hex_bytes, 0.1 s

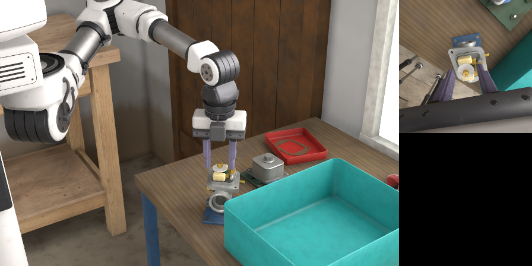R 28 627 1046, -1 100 0, 99 1 -14, 42. Base. Camera 758, -1 47 88, 100 3 0

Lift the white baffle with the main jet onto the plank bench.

8027FF80A80580181C9DE800800800
